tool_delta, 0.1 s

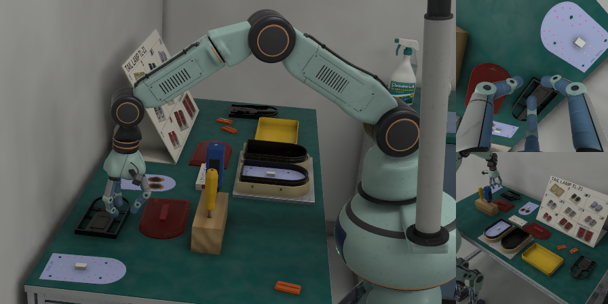R -200 766 1378, -4 100 0, -100 -4 6, 36, tips 0 -26 147, 23 13 147, -22 13 146. Base. Camera 871, 3 40 91, 100 -6 0

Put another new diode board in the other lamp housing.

R546526517498501499499t500500500i499500500m500500500
